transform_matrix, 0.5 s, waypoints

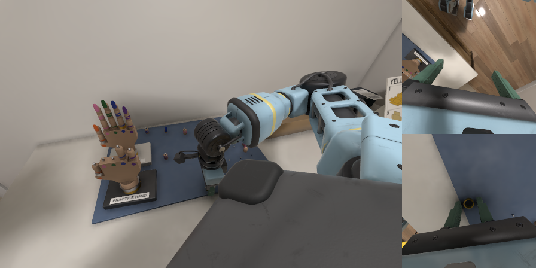R 335 -316 22, 0 0 -100, 75 -66 0, 35. L 322 173 367, 0 0 -100, 0 100 0, 110. Base. Head -52 40. Camera 177 -67 486, 47 -61 -64, -79 -61 0
right matrix: 0.663 0.749 0.000 0.335 0.749 -0.663 0.001 -0.316 0.001 -0.001 -1.000 0.022; gripper: 0.035
left matrix: -1.000 0.000 0.003 0.322 0.000 1.000 -0.002 0.173 -0.003 -0.002 -1.000 0.367; gripper: 0.110
base: 0.000 0.000 0.000
head: -0.916 0.700

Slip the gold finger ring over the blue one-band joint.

right matrix: 0.663 0.749 0.001 0.335 0.749 -0.663 0.001 -0.316 0.001 0.000 -1.000 0.022; gripper: 0.000
left matrix: -1.000 0.000 0.002 0.322 0.000 1.000 -0.002 0.174 -0.002 -0.002 -1.000 0.366
